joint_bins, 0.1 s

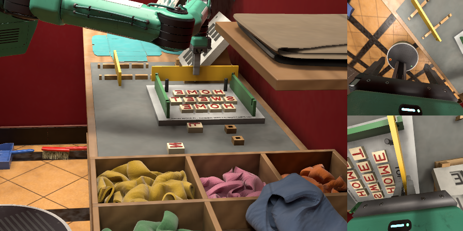R joints 77 48 -81 91 -100 91 -109, 632 -306 91, -2 -4 -100, 48 88 -4, 9. L joints 103 33 -79 132 110 -95 111, 359 83 284, 0 0 -100, 17 -99 0, 110. Torso joints 611. Base. Camera -551 -1678 636, 58 73 -37, 79 -61 4

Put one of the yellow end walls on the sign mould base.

128 127 128 126 128 128 127 0 128 128 128 128 128 128 128 255 128 128 128 128
